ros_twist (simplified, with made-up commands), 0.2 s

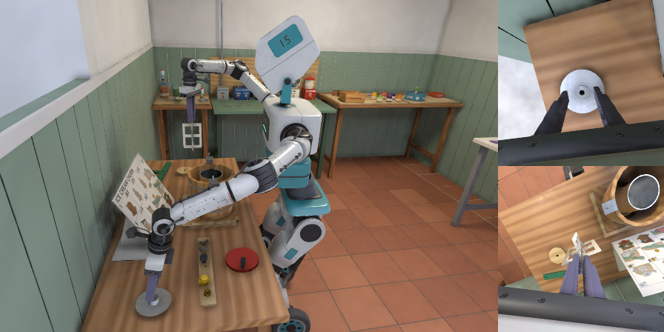R 491 -211 382, 0 0 -100, 41 91 0, 9. L 546 571 65, 21 0 -98, 0 -100 0, 52. Base. Camera 323 1286 823, -8 -90 -42, -100 7 4

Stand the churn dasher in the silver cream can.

right_twist: {linear: {x: -0.086, y: 0.196, z: 0.119}, angular: {x: 0.00, y: 0.00, z: 0.00}}
right_gripper: {position: 0.000}
left_twist: {linear: {x: 0.000, y: 0.000, z: 0.000}, angular: {x: 0.00, y: 0.00, z: 0.00}}
left_gripper: {position: 0.052}
cmd_vel: {linear: {x: 0.000, y: 0.000}, angular: {z: 0.00}}
